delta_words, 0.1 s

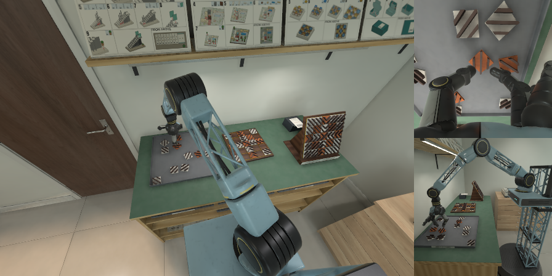R -235 853 769, 0 100 -1, -12 1 99, 30, tips 0 -28 176, 30 125 157, 0 26 178, -30 123 159. Base. Head -14 47. Camera 920, 0 73 68, 100 0 0

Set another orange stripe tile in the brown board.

R down 6 open 1t500500500i500500500m500501500r500502498 B500500500
